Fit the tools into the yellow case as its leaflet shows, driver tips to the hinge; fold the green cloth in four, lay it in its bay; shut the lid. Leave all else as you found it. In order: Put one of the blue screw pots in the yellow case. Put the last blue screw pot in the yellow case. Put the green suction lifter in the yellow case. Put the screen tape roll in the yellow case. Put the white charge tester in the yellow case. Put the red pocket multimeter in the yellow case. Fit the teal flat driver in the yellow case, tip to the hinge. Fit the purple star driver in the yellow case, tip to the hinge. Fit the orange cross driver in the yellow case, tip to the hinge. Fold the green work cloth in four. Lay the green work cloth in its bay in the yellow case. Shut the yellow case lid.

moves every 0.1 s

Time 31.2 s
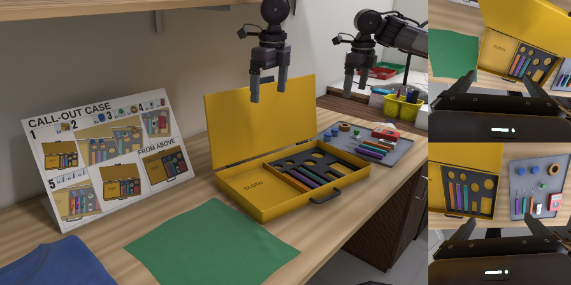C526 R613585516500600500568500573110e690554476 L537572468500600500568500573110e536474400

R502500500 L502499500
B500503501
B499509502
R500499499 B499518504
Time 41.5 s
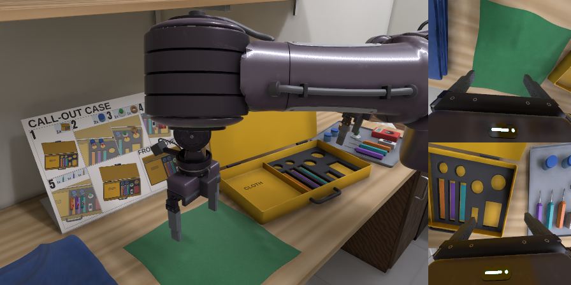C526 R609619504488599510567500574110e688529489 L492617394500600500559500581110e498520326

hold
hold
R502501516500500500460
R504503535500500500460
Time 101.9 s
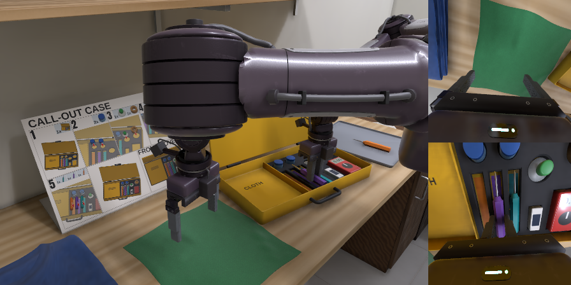C526 R577640475500600500584500554019e635537507 L492618394500600500559500581110e498522326

hold
hold
R501500500500499500500
R501501500
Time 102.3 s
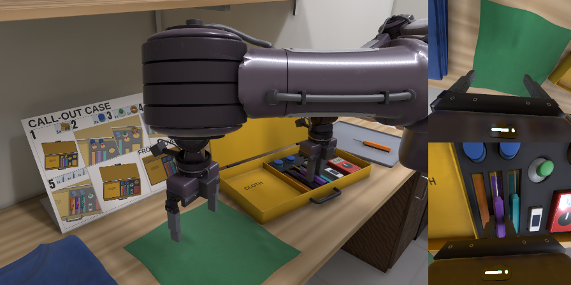C526 R577640475500600500584500554019e635537507 L491618394500600500559500581110e498522326

R501504500
R501506499
R502505497
R503502496
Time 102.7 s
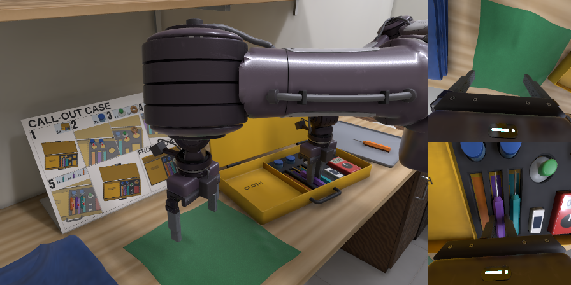C526 R577642475500600500584500554019e635538507 L491618394500600500559500581110e498522326

R503501496
hold
hold
R501499499500500500500
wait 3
R501499499500500500510
R501500499500500500506
hold
hold
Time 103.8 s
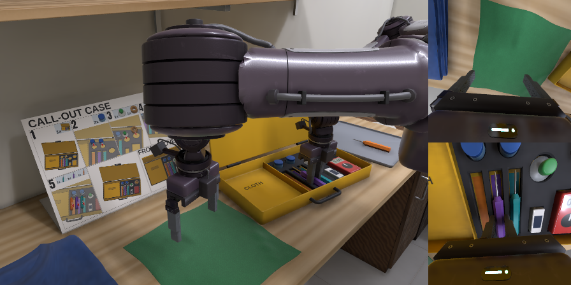C526 R577642475500600501584500554019e635538507 L491618394500600500559500581110e498522326

hold
hold
R501494500
R505479501
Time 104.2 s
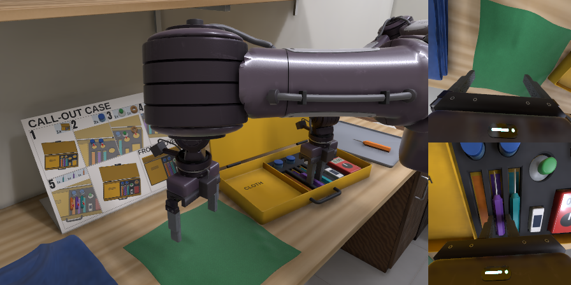C526 R578642474500600501584500554025e635538507 L491618394500600500559500581110e498522326

R514470508500499500500
R530474523500497500500
R544482534500496500503
R550488539499496500500
